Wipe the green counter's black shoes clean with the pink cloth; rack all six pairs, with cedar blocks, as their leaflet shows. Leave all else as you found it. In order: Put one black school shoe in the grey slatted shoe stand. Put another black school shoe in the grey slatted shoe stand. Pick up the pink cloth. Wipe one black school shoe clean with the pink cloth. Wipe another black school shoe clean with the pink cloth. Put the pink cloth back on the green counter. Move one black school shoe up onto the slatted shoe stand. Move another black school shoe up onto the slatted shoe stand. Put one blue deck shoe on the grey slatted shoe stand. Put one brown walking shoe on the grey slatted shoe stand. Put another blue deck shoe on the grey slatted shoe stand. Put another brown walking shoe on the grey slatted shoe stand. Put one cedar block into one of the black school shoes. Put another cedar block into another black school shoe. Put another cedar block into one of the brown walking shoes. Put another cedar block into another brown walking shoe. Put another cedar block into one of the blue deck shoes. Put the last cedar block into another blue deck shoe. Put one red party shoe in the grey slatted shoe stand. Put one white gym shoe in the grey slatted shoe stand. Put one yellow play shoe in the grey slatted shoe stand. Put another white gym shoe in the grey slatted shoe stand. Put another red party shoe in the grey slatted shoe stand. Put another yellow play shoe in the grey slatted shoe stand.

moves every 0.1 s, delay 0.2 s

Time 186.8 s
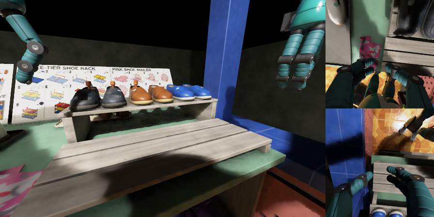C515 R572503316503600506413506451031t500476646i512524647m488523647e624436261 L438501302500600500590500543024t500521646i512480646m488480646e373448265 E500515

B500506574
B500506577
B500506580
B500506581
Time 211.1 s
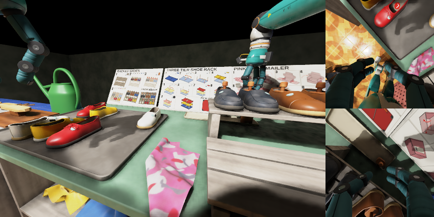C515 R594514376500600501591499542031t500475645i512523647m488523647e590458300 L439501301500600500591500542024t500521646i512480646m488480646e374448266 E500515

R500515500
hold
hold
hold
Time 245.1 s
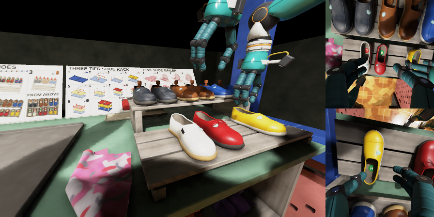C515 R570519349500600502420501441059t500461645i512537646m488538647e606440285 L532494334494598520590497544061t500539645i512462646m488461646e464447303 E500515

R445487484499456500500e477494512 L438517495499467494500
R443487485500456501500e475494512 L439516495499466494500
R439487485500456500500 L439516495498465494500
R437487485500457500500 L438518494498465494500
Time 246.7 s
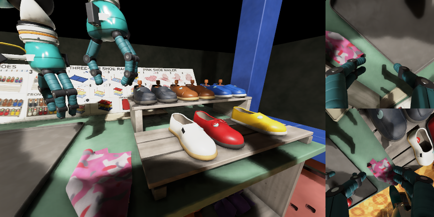C515 R469505326500600499598499479060t500461645i512538646m488539647e539441300 L432522325499600502410498543062t500540645i512461646m488460646e377458275 E500515

R500514500 L490503499500492500500
L497501500500497500500
hold
hold
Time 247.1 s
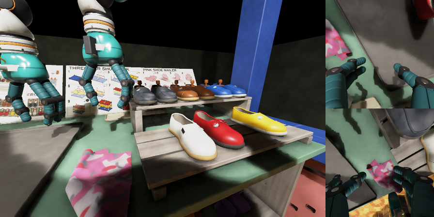C515 R466516326500600500599500484060t500461645i512538646m488539647e537447301 L422527324500600500401500515062t500540645i512461646m488460646e372458268 E500515

B500501501
B500503508
R500500500 B499506520
B498510535
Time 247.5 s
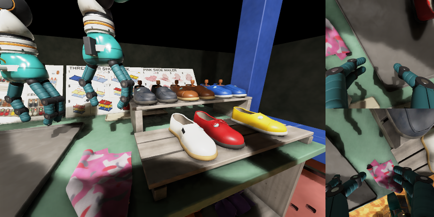C515 R466516326500600500599500484060t500461645i512538646m488539647e537447301 L422527324500600500401500514062t500540645i512461646m488460646e373458269 E500515

B497515548
B496518559
B496520566
B496521572
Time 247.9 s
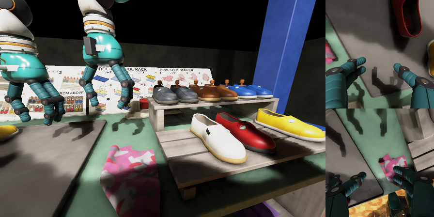C515 R466516326500600500599500484060t500461645i512538646m488539647e540447301 L422527324500600500401500514062t500540645i512461646m488460646e375458271 E500515

B495522573
B495522571
B496520566
B496517559
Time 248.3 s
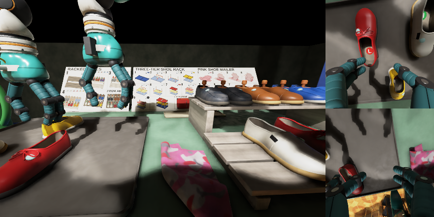C515 R466517326500600500599500484060t500461645i512538646m488539647e541447300 L422527324500600500401500514062t500540645i512461646m488460646e376458272 E500515

B497514549
B498511537
B499507523
hold
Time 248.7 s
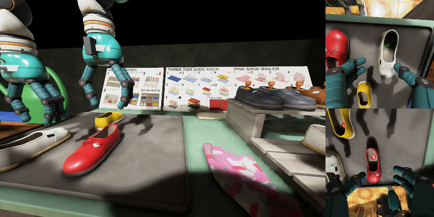C515 R466516326500600500599500484060t500461645i512538646m488539647e539447301 L422527324500600501401500514062t500540645i512461646m488460646e374458270 E500515

hold
R501501500 L501500500 B500500500
R499508500 L495505499
R497518500500501500500 L489511498
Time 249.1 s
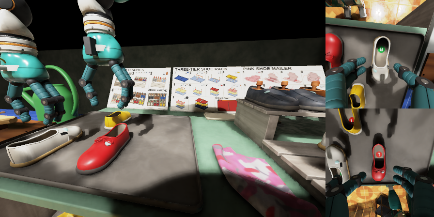C515 R466516326500600500599500484060t500461645i512538646m488539647e537447301 L422527324500600500401500514062t500540645i512461646m488460646e372458268 E500515

R497532501500503500500 L490515498
R497542502500504500500 L494517498
R498541502 L497520499
R498533501500501500500t500504500i500496500m500496500 L498522500t500496500i500504500m500504500
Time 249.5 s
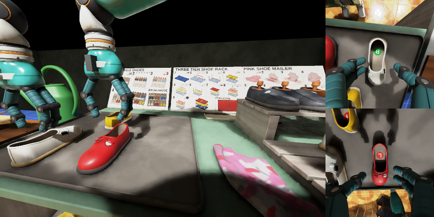C515 R466527326500600500598500481060t500461645i512538646m488539647e536452302 L419532323500600500401500514062t500540645i512461646m488460646e372459267 E500515

R498525500t500505500i500495500m500495500 L500521500t500495500i500505500m500505500
R500518500t500505500m500495500 L500517500t500495500i500500501m500500501
R500510501t500505500i500499500m500495500 L499511500t500495500i500499500
Rt500505500i500501500m500501500 Lt500495500m500499500
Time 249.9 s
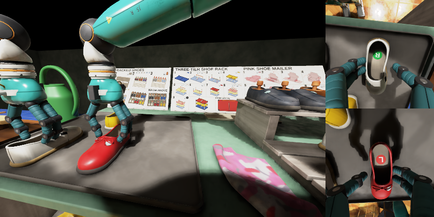C515 R465540326500600499598500479054t500464645i512536646m488536647e533461303 L419540323500600500401500514057t500537645i512463646m488462646e371462268 E500515

Rt500505500i500501500m500501500 Lt500495500
Rt500500501i500500501m500499500 Lt500495500
Rt500508498i500492499m500491499 Lt500495500
Rt500517495i500485497m500483497 Lt500495500
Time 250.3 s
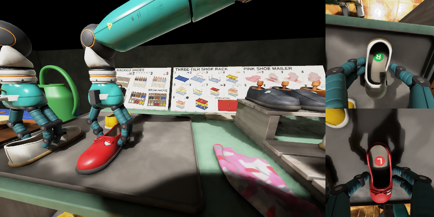C515 R465542327500600500598500479050t500469646i512535646m488536647e533462303 L418542323500600500401500514053t500531646i512462646m488460647e372463268 E500515

Rt500525491i500480495m500478495 Lt500498500
Lt500491498i500507500m500508500
Rt500525492i500480496m500478495 Lt500482494i500515498m500515498
L501500500t500475490i500520496m500521496
hold
Ri500481495 Lt500475490i500520496m500522496
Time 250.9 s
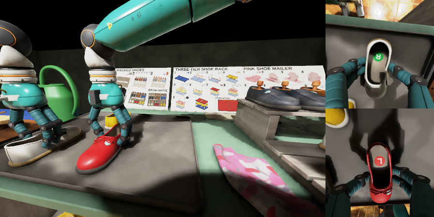C515 R465542327500600500598500479045t500471645i512532646m488534646e533462303 L418542323500600500401500514047t500526645i512463646m488461646e372463268 E500515

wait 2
R500490499 L500491500
R501478499 L501481500
R505462500 L503465500500502500500
R513453501500499500500 L507456499499506500500
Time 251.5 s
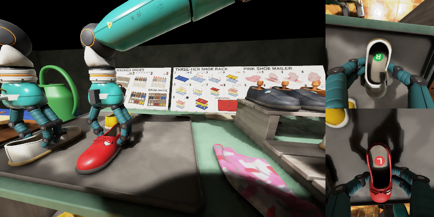C515 R465540326500600499598500479045t500470645i512532646m488533646e533461303 L419541323500600500401500514046t500526645i512464646m488462646e372463268 E500515

R530458501500497500500 L519460498500516500500
R548470500500496500500e549472504 L532472497500526500500e510493514
R560479500500495500500 L542482497500534501500e515498524
R565482501499494500500 L548487497500538501500e519501529
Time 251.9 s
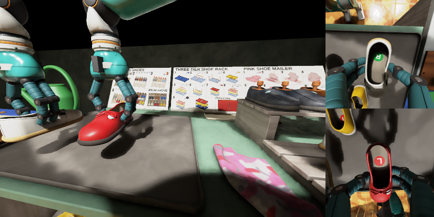C515 R471523327500600500598500481045t500470645i512532646m488533646e542450303 L423525323500600500403500526046t500526645i512464646m488462646e372458268 E500515

R566484501499493499500 L550490497499541500500e522504531
R566484500499493499500 L550489497499541500500e526504532
R565483500499494500500 L549488497500541500500e529502531
R566484500499494500500 L550489496500541500500e530500529
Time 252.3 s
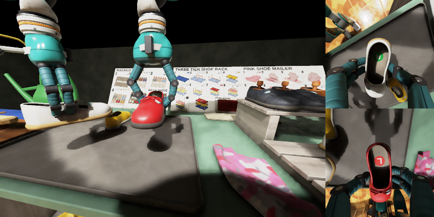C515 R498515327500600500599500490045t500470645i512532646m488533646e569442302 L442518321500600500432500573046t500526645i512464646m488462646e380458279 E500515

R566485500499494500500 L550490496500541499500e534499528
R565484501500494499500 L550490497500541499500
R565484501500494499500 L550490497500541500500
R565484501500494500500 L549489496500541500500
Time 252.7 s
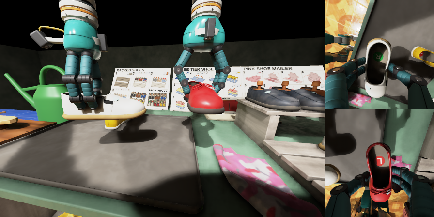C515 R527508327499600500600501499045t500470645i512532646m488533646e594439293 L464514319500600500487500599046t500526645i512464646m488462646e394459292 E500515

R565484500499494500500 L549489496500540499500
R565484500499493499500e533500465 L550489496500541499500
R563485501500494499500e528500466 L550489497500541500500
R558486501500495500500e524504470 L549489497501541500500
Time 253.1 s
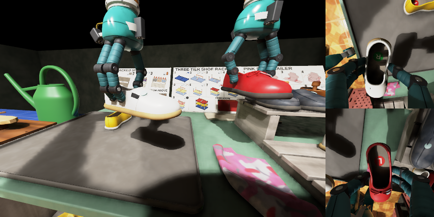C515 R556501327499600500600501508045t500470645i512532646m488533646e614440278 L486509317500600499547501588046t500526645i512464646m488462646e413459302 E500515

R544491501500496500500e515503480 L548489496501539499500
R527497501500497499500 L544491496500536499500
R511499501 L532493498500528500500
R503500500 L520496499500518500500
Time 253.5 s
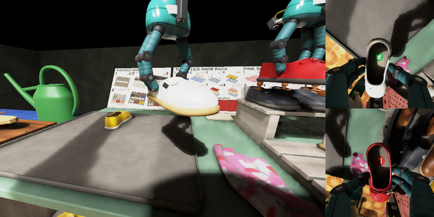C515 R580495327499600499599501516045t500470645i512532646m488533646e624441265 L507504316500600500589500545046t500526645i512464646m488462646e433457307 E500515

L509498500500508499500
L502499500
hold
hold
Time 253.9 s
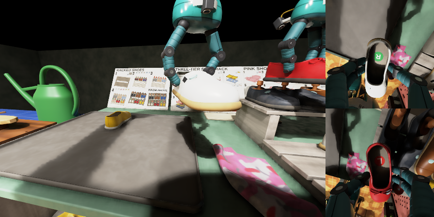C515 R583495327500600500598500518045t500470645i512532646m488533646e625441264 L517502315500600500598500517046t500526645i512464646m488462646e444457308 E500515

L500500500500500500500 B500499499
B500496491
B500489476
B500480459
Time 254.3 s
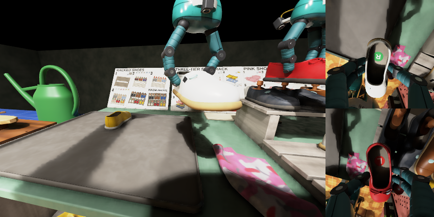C515 R583495327500600500598500518045t500470645i512532646m488533646e625441264 L517502315501600500598500517046t500526645i512464646m488462646e444457308 E500515

B500474447
B499470439
Lt500476491 B499469437
B499471440
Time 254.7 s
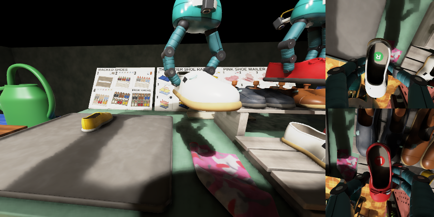C515 R583495327500600500598500518045t500470645i512532646m488533646e625441264 L517503315501600500598499517046t500526645i512464646m488462646e444457308 E500515

B500476449
B500482462
L498499500 B500490479
hold
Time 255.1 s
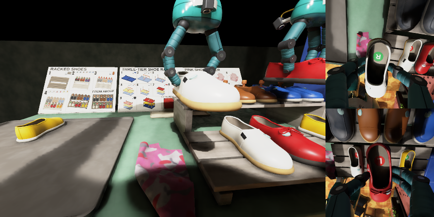C515 R583495327500600500598500518045t500470645i512532646m488533646e624441264 L517503315500600500598500517046t500526645i512464646m488462646e443457308 E500515

hold
hold
hold
hold
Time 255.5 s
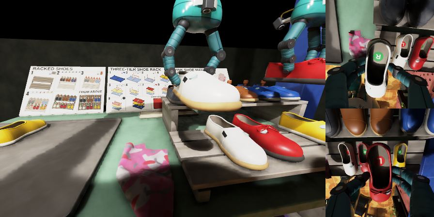C515 R583495327500600500598500518045t500470645i512532646m488533646e625441264 L517502315500600500598500517046t500526645i512464646m488462646e444456308 E500515

hold
hold
R503509497500501500500 L505506502
R507520495499501501500 L511515504500499501500
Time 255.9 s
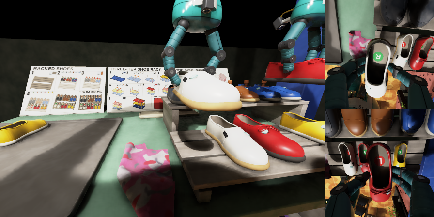C515 R583495327500600500598500518045t500470645i512532646m488533646e625441264 L517502315500600500598500517046t500526645i512464646m488462646e443457308 E500515

R511538493499502502500 L515527504
R511550493499502502500 L515535506501499501500
R506551501499502502500 L508538511
R501544509500501501500 L501536515
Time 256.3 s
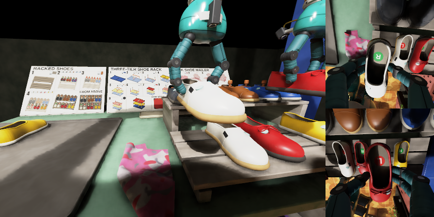C515 R586504325499600499599501516045t500470645i512532646m488533646e627444262 L521509316499600500598501518046t500526645i512464646m488462646e448460308 E500515

R498534512e494506514 L498529513
R498526509 L499522507
R499520505 L499518502
R500520501 L500518500
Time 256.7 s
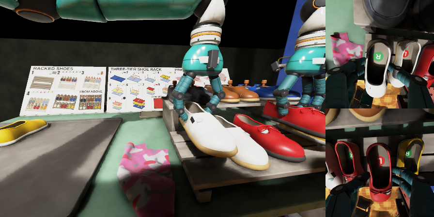C515 R587524327497600498599503514045t500470645i512532646m488533646e627449265 L523524321499600500598501519046t500526645i512464646m488462646e450468308 E500515

R500517500 L500516500
R500514500t500519494i500486497m500484496 L500514500t500482494i500516497m500517497
R500508499t500507498i500495499m500494499 Lt500494498i500505499m500506499
Rt500499500i500501500m500501500 Lt500501500i500499500m500499500
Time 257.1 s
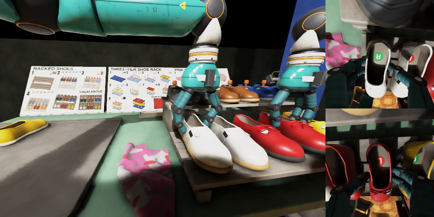C515 R587533329497600498599503514045t500470645i512532646m488533646e626452268 L523532322499600501598501519046t500526645i512464646m488462646e450472308 E500515

Rt500498500i500502500m500502500 Lt500502500i500498500m500498500
Rt500498500i500504500m500503500 Lt500503500i500497500m500497500
Rt500497500i500504500m500504500 Lt500503500i500496500m500496500
R500500500i500504500 Lt500503500
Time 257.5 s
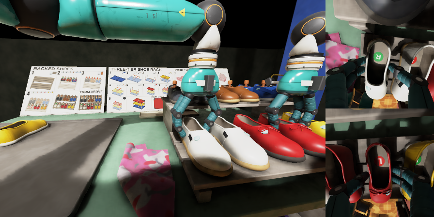C515 R587534329497600499599503514050t500467645i512534646m488535646e626452268 L523534322499600501598501519050t500528645i512462646m488460646e450473308 E500515

Rt500498500i500501500m500501500 Lt500508500i500499500m500499500
Rt500497500 Li500503500m500503500
Lt500506500m500505500
Lm500505500
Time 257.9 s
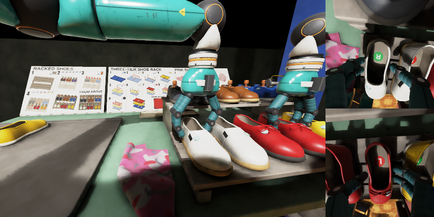C515 R587535328497600498599503514056t500465645i512537646m488538646e626452268 L523534322499600501598501519058t500533645i512459646m488457646e450473308 E500515

hold
Lm500503500
R500499500 L500499500
R500494500 L500490500
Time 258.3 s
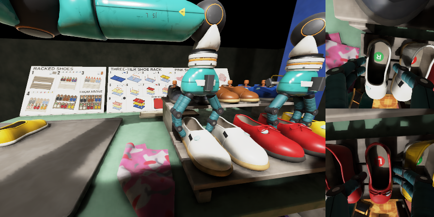C515 R587535328497600498599503514058t500462645i512537646m488538646e626452268 L523534322499600501598501519060t500538645i512462646m488461647e450473308 E500515

R500487500 L500479500m500502500
R500477500 L497463500500498500500m500501500
R500471499 L492454501500495500500t500501500m500499500
R500474500 L479462503500487500500m500499500
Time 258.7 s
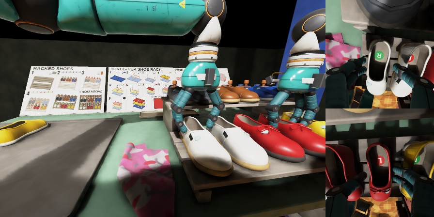C515 R587532328497600498599503514058t500462645i512537646m488538646e626451268 L523529322499600501598501519059t500538645i512462646m488463647e450471308 E500515

R500483500 L464479505500477500500
R499492501 L448495508500468500500
R499497500 L438504510500462500500
L434507510500459499500
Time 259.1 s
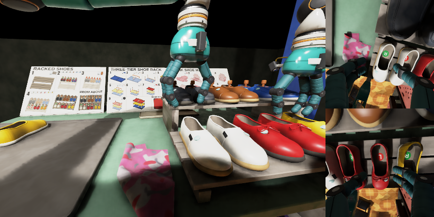C515 R587522328497600499599503514058t500462645i512537646m488538646e627449266 L514514323499600501593500538060t500539645i512462646m488462647e441463308 E500515

R500500500 L434507509500458499500
L434507509499458500500
L434507509499458500500
L434507509500459500500
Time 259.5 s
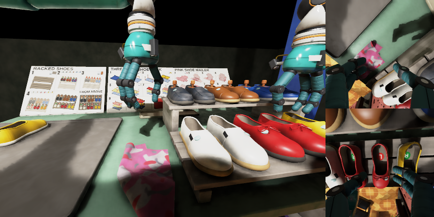C515 R587521328497600498599503514058t500462645i512537646m488538646e627449265 L486517328500600501555499583060t500539645i512462646m488462647e415464304 E500515

L434507510500459500500e456495471
L435506510500458500500
L434506510500458500500
L434507509500459500500
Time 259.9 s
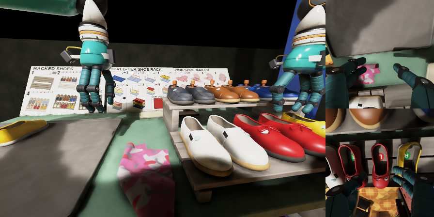C515 R587521328497600498599503514058t500462645i512537646m488538646e627449266 L458520332500600501496499600060t500539645i512462646m488462647e394464293 E500515

L434507509500459500500
L434507509500459500500
L434507510500458500500
L435506510500459500500
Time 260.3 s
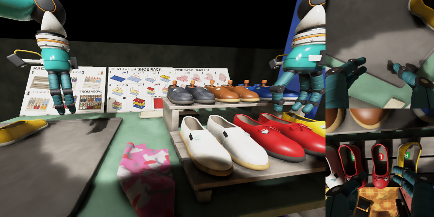C515 R587521328497600498599503514058t500462645i512537646m488538646e627449266 L429522336500600500437500578060t500539645i512462646m488462647e380462280 E500515

L435506509500459500500e490496484
L436507509500460500500e493497488
L441508509500463500500e497501495
L457509506500473500500
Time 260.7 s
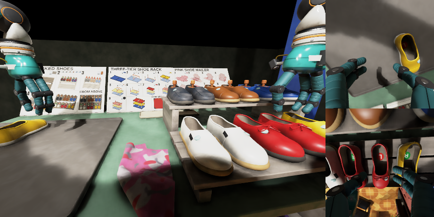C515 R587521328497600498599503514058t500462645i512537646m488538646e627449266 L400525341500600500403500526060t500539645i512462646m488462647e374462271 E500515

L474508504500484501500
L489506501500493501500
hold
hold
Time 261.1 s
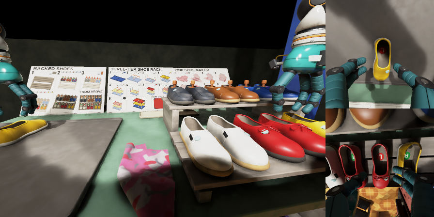C515 R587521328497600498599503514058t500462645i512537646m488538646e627449266 L381529344501600499401501484060t500539645i512462646m488462647e373463270 E500515

hold
hold
L498507500
L497514499500501500500
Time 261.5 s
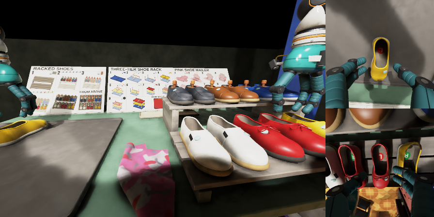C515 R587521328497600498599503514058t500462645i512537646m488538646e627449266 L380529344500600500401500483060t500539645i512462646m488462647e373463270 E500515

L497521499500502500500
L498523499t500496500i500504500m500504500
L499521499500501500500t500495500i500505500m500505500
L500516500i500505500m500505500
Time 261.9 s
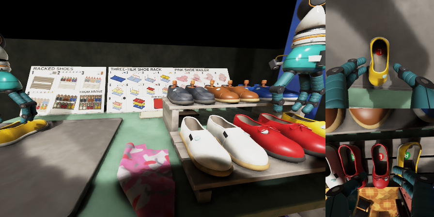C515 R587521328497600498599503514058t500462645i512537646m488538646e627449266 L379536344500600500401500484060t500539645i512462646m488462647e373465270 E500515

L500509500t500495500i500505500m500505500
L500503500t500495500i500505500m500505500
Li500499500m500499500
Lt500497500i500503500m500503500
